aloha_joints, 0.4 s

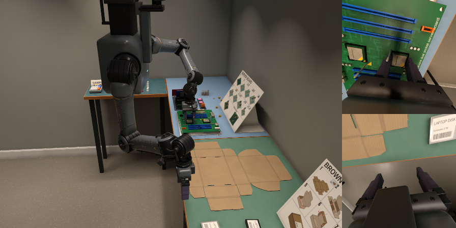R joints -3 -5 39 121 -5 -115 -48, 313 -448 97, 0 0 -100, 24 -97 0, 94. L joints 72 58 -110 121 -63 -26 -112, 306 272 39, 0 1 -100, -99 -17 0, 42. Torso joints 498. Base. Camera 372 -1369 897, -10 89 -45, 99 11 -1
[1.255, 1.016, -1.928, 2.119, -1.104, -0.458, -1.946, 0.44, -0.054, -0.089, 0.673, 2.106, -0.087, -2.006, -0.840, 1.00, 0.498, 0.000, 0.000, 0.000]

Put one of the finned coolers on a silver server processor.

[1.337, 1.065, -1.882, 2.221, -1.220, -0.397, -1.863, 0.44, -0.054, -0.089, 0.673, 2.107, -0.087, -2.006, -0.840, 1.00, 0.498, 0.000, 0.000, 0.000]
